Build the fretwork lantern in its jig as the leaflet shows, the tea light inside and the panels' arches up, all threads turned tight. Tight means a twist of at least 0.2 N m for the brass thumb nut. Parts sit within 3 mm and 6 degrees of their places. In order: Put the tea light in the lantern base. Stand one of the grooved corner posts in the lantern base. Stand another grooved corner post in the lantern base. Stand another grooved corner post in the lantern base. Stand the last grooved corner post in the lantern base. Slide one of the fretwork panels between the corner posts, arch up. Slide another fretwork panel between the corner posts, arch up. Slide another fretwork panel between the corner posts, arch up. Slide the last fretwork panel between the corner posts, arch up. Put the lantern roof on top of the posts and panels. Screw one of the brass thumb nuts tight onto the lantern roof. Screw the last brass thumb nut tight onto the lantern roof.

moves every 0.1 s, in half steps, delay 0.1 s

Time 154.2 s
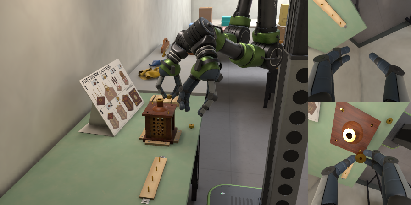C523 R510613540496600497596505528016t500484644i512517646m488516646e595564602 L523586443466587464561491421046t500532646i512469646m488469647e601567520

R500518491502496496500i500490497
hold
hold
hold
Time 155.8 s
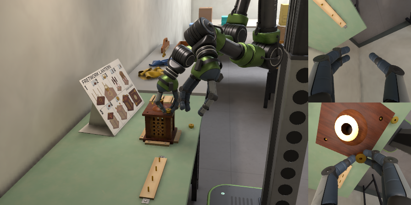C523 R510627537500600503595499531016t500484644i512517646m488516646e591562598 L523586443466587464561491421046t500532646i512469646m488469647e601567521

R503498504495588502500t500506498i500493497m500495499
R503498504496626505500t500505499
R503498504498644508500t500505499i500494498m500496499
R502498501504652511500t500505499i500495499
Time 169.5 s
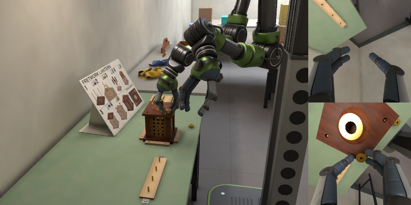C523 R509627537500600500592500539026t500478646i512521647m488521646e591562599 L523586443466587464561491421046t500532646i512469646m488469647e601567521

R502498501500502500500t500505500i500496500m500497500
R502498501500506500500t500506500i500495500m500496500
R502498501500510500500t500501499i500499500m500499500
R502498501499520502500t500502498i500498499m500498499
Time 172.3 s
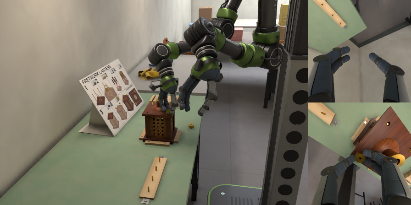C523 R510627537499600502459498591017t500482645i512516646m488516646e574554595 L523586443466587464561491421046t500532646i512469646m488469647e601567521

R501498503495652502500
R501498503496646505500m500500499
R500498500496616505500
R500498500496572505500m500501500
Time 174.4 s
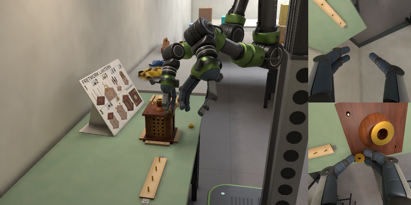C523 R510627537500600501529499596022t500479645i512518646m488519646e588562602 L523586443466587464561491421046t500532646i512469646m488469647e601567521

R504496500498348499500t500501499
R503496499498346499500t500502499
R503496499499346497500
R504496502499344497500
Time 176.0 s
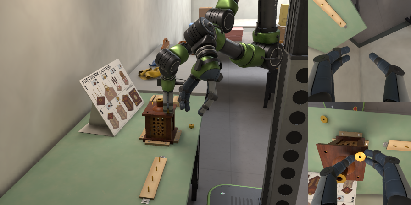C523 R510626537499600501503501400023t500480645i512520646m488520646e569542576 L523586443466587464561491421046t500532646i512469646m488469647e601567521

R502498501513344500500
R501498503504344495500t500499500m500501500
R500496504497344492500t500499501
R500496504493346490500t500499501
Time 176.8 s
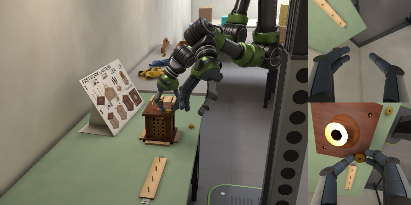C523 R510627537500600501597499526025t500478646i512520646m488521646e591562598 L523586443466587464561491421046t500532646i512469646m488469647e601567520

hold
R502498501
hold
hold
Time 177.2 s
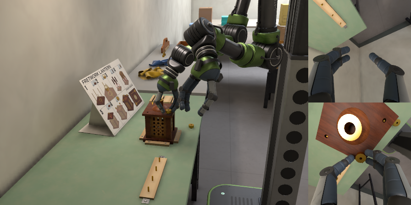C523 R510627537499600500592501539025t500478646i512520646m488521646e592563600 L523586443466587464561491421046t500532646i512469646m488469647e601567520

R502498501500502500500t500504500i500496500m500497500
R502500501500506500500t500505500m500496500
R502500501500510500500i500496500m500496500
R502500501500520500500t500501499i500500499m500499500
R503500504500552500500t500502498i500499499m500498499
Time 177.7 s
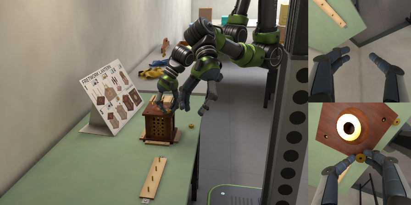C523 R510627537499600500593500537019t500482646i512517646m488519647e592562599 L523586443466587464561491421046t500532646i512469646m488469647e601567521

R503500504502590501500
R503500504502622505500t500504499i500498500m500497499
R504500502507640510500
R504500502508650515500i500498500
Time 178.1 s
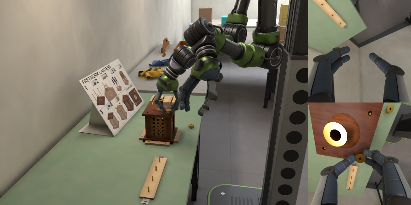C523 R510628537500600501600500497018t500482645i512517646m488518646e590561595 L523586443466587464561491421046t500532646i512469646m488469647e601567520

R504500502509654519500t500505499m500497499
R504500502503654517500i500497499
R503498504495654511500
R503496504488654503500
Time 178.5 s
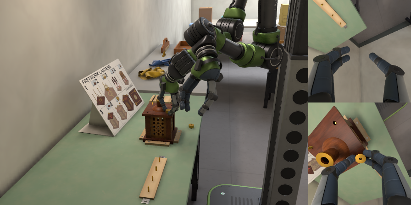C523 R510628537495600506563508423017t500483645i512516646m488518646e581552582 L523586443465587464561491421046t500532646i512469646m488469647e601567521

R502496505483656499500
R503496504484656497500
R503496504488656497500
R504496502492656498500
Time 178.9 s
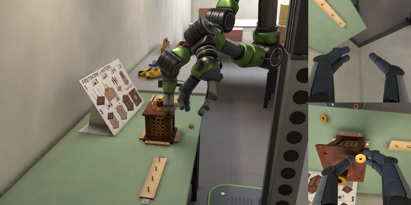C523 R511628537497600501471500404016t500483645i512516646m488518646e564537574 L523586443466587464561491421046t500532646i512469646m488469647e601567521

R504496502495656497500
R502496501496656498500
R502496501495656497500
R502496501495658497500
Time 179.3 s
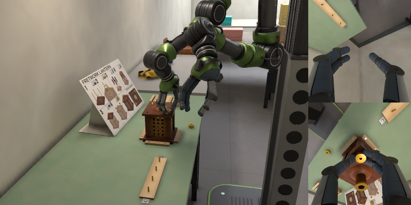C523 R511628537497600500413498450017t500483645i512517646m488518646e559534576 L523586443466587464561491421046t500532646i512469646m488469647e601567521

R502496501495658497500
R502498501496658498500
R500498500496656498500
R500498500496656500500
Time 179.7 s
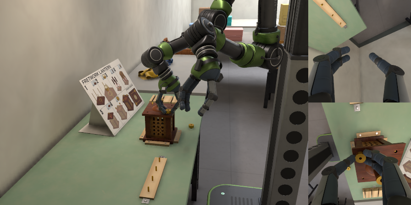C523 R511628537498600502411498545017t500483645i512516646m488517646e567548590 L523586443466587464561491421046t500532646i512469646m488469647e601567521

R500498500495658502500
R501498503495658502500
R501498503495658502500
R501498503494652504500
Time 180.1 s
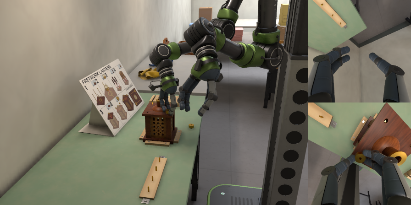C523 R510628537500600503467497594017t500482645i512516646m488517646e577556597 L523586443466587464561491421046t500532646i512469646m488469647e601567521

R499498502496646505500t500505499i500497499m500499500
R500498500496620505500
R500496500496578505500
R500498500496538505500
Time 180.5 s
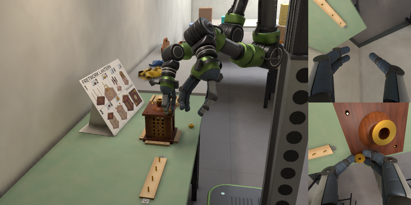C523 R510628537501600502546498589017t500481646i512515646m488516646e588562601 L523586443466587464561491421046t500532646i512469646m488469647e601567521

hold
hold
Rt500504499i500498499m500501500
Rt500503499
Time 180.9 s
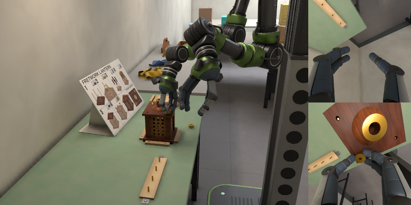C523 R510628537500600500560500580017t500482646i512516646m488517646e590563602 L523586443466587464561491421046t500532646i512469646m488469647e601567521

R502496501500494500500t500501500i500499500m500499500
R502496501500482500500t500499500i500501500m500499500
R504492502500446500500t500498500i500502500m500501500
R502490501500408500500t500497500i500503500m500503500
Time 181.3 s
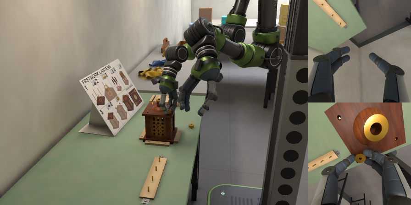C523 R510628537500600501555500583019t500481646i512517646m488518646e590562602 L523586443466587464561491421046t500532646i512469646m488469647e601567521

R502490501500376500500i500502500
R503492499498358499500i500501500m500501500
R503494499498350499500
R503496499498346499500
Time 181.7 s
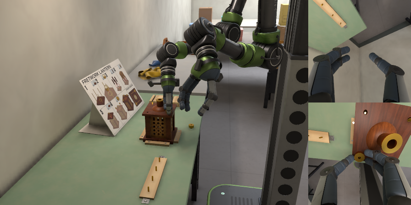C523 R510627537499600502491498600024t500478646i512519646m488520646e583560600 L523586443466587464561491421046t500532646i512469646m488469647e601567521

R503496499498344499500t500499500
R504496502499344497500i500501500
R505496503500344496500m500501500
R505496503502346496500
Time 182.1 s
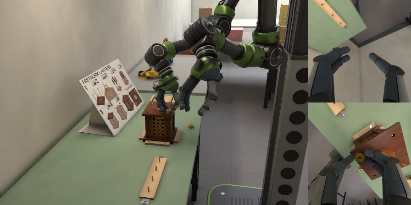C523 R510627537498600501418498557024t500478646i512519646m488519646e570551592 L523586443466587464561491421046t500532646i512469646m488469647e601567521

R505496503502346496500
R505494503501346498500i500501501
R505494504501346498500
R505494504501344498500i500501500
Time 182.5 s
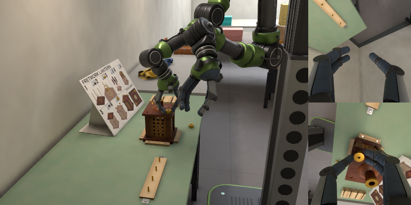C523 R510627537498600499407498463026t500477646i512521647m488521646e558534578 L523586443466587464561491421046t500532646i512469646m488469647e601567521

R505496504503344499500
R505496504504344500500
R505498504509346500500
R504498502514346502500
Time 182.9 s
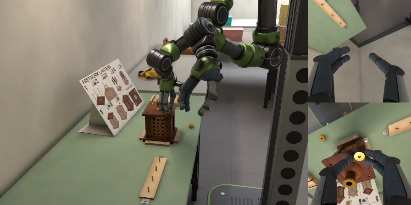C523 R510627537499600500469499405026t500477646i512521646m488521646e565538574 L523586443466587464561491421046t500532646i512469646m488469647e601567521

R502500501519346502500
R502500501521346503500
R502500501514346498500
R501498503505344494500
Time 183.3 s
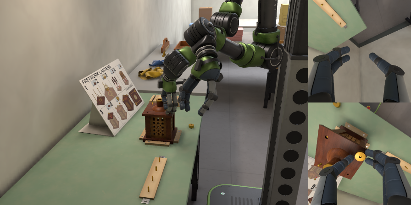C523 R510627537497600506543507410026t500477646i512521646m488521646e575546577 L523586443466587464561491421046t500532646i512469646m488469647e601567521

R501496503498344490500
R500494504492344489500
R501496503491350491500
R499502502494356495500
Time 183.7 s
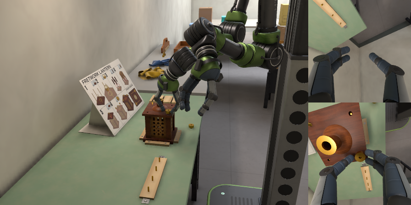C523 R510627537500600503597501476026t500477646i512521646m488521646e587558590 L523586443466587464561491421046t500532646i512469646m488469647e601567521

R498504499494380499500
R496502498495424502500
R498500499496464503500
R500498500
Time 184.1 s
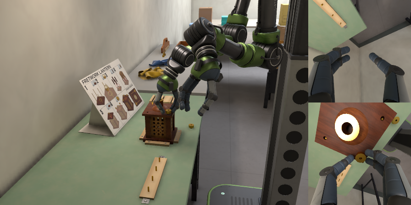C523 R509627537500600501593500536026t500477646i512521646m488521646e591562599 L523586443466587464561491421046t500532646i512469646m488469647e601567521

hold
hold
R503498504500502500500t500504499i500497500m500498500
R504498502500504500500t500506499i500496500m500496500
R504498502500510500500i500496500m500501500
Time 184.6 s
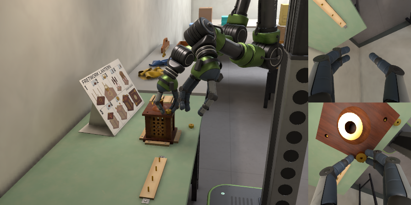C523 R509627537499600500592501539025t500478646i512521646m488521646e591562599 L523586443466587464561491421046t500532646i512469646m488469647e601567520

R502500501500520500500t500501500i500500499m500499500
R503500504500554500500t500502499i500498499m500497499
R504500506502592501500t500501500i500499500m500498500
R505500504504624506500t500502499m500498499
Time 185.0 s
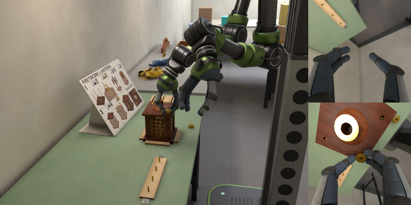C523 R510628537500600500596500528019t500482645i512518646m488520646e591562599 L523586443466587464561491421046t500532646i512469646m488469647e601567520

R503500504506642511500
R504500502508650517500i500499500m500498500
R504500502509654519500
R504498502502654514500t500503499i500498499m500498500
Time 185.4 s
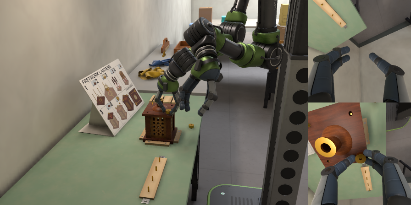C523 R510628537498600504590503456018t500482645i512517646m488518646e586558589 L523586443466587464561491421046t500532646i512469646m488469647e601567521

R503496504494654508500m500497499
R502496505488654503500t500504499i500497499
R502494505485654499500
R502494505485654499500
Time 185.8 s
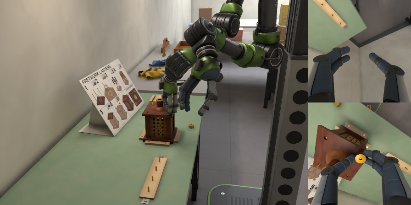C523 R510628537496600504513504401018t500483644i512517646m488518646e570543575 L523586443465587464561491421046t500532646i512469646m488469647e601567521

R503494504487654499500
R503496504492654498500
R504496502495656497500
R502496501495656497500
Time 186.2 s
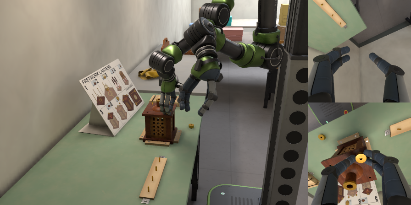C523 R511628537497600500434498425017t500483644i512518646m488518646e559533574 L523586443466587464561491421046t500532646i512469646m488469647e601567521

R502496501495656497500
R502496501495656497500
R502496501496656498500
R501496498496656498500
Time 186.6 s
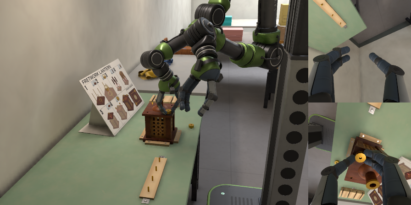C523 R511628537498600501400498492018t500482645i512518646m488517646e560539581 L523586443466587464561491421046t500532646i512469646m488469647e601567521

R502496496496652500500
R500496496494618499500
R499496497494570499500
hold
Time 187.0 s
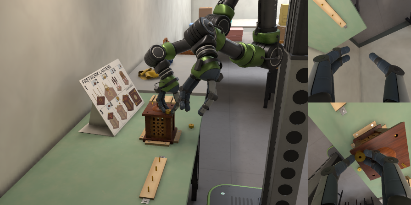C523 R511628537500600502430498571017t500482645i512518646m488516645e571552593 L523586443465587464561491421046t500532646i512469646m488469647e601567521

hold
hold
hold
Rt500508497i500494498m500496499
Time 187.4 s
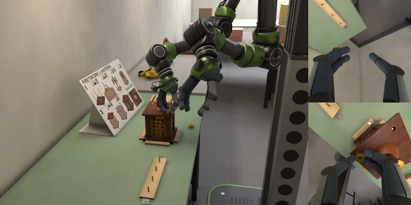C523 R511628537500600501435500576017t500482645i512517646m488516645e571552594 L523586443466587464561491421046t500532646i512469646m488469647e601567521

R502498501t500516494i500488496m500490497
Rt500522489i500483493m500486494
hold
R502498501499510502500t500522490i500482493m500486495
R500500500499534502500
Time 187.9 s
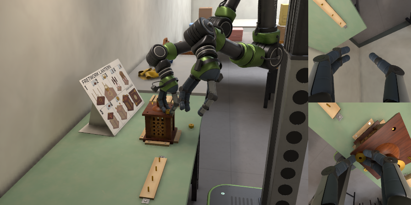C523 R511628537500600500435500576014t500484644i512516646m488514645e572553594 L523586443466587464561491421046t500532646i512469646m488469647e601567521

R499502497499558502500
R499502497501572503500
R498502499501578503500
R498502499501580503500
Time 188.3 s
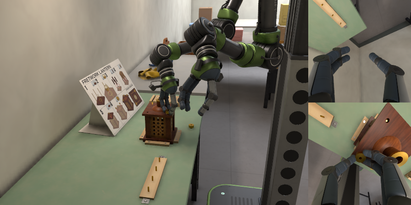C523 R511628536499600501461498592013t500484644i512516646m488514645e576555596 L523586443465587464561491421046t500532646i512469646m488469647e601567521

R498502499499582502500
R497502501496582503500
R497500501495582502500
R498500504495582502500
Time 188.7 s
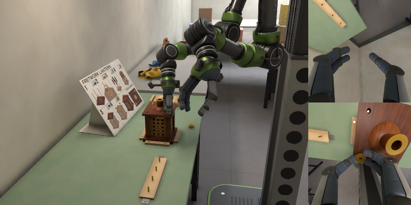C523 R510628536500600502505498600013t500484644i512516646m488514645e582559599 L523586443465587464561491421046t500532646i512469646m488469647e601567520

R498500504497582501500
R498502504497582501500
R499500502497572501500i500483493m500485493
R499500502498548504500
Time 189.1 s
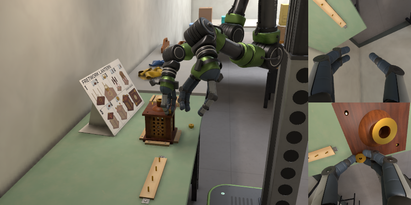C523 R510628536500600501548499588014t500484644i512515646m488515646e588562601 L523586443466587464561491421046t500532646i512469646m488469647e601567520

R501500503498526504500
R502500501
hold
hold
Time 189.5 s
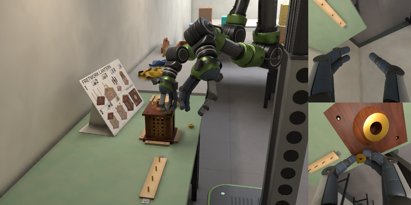C523 R510628536499600500561500580014t500484644i512515646m488516645e590562601 L523586443465587464561491421046t500532646i512469646m488469647e601567520

R502500501500502500500t500518492i500486494m500485494
R501498503t500507497i500494498m500493498
R501496503t500499500i500501500m500501500
R501490503t500498500i500502500m500502500
R504474502t500498500i500503500m500503500
R504454502t500497500i500503500m500503500
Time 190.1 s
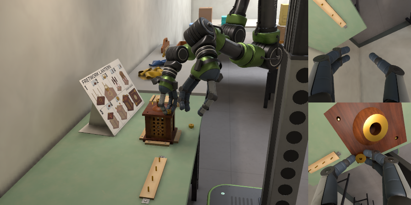C523 R510628536500600500561500579020t500481644i512518646m488519646e590562601 L523586443466587464561491421046t500532646i512469646m488469647e601567520

R501438498503494504500
R495432496509484509500t500497500i500503500
R486438491518466517500t500497501m500501501
R477448487525450527500m500502501
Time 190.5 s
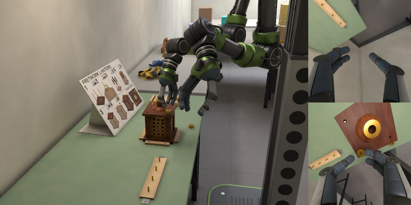C523 R509617536495600504555499584026t500478645i512521646m488521646e590562601 L523586443465587464561491421046t500532646i512469646m488469647e601567521

R472462485528438535500i500502501
R470470484528432540500t500499500
R470478484524430542500t500499500
R471482486521430545500
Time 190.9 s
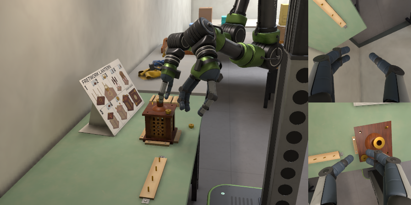C523 R504612534475596513527494596029t500477645i512523647m488522646e589562599 L523586443466587464561491421046t500532646i512469646m488469647e601567520

R472484489514428546500
R471486491510426544500
R469488495506422538500
R470490497504420533500
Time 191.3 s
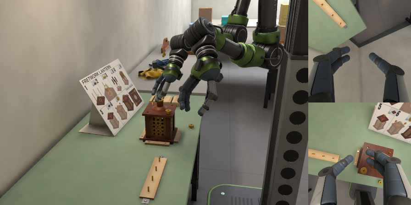C523 R498609531448585505489487599030t500476645i512523647m488523647e592563600 L523586443465587464561491421046t500532646i512469646m488469647e601567521

R470490499503418526500
R472490503504416520500
R473490505507414512500
R476490509511414505500
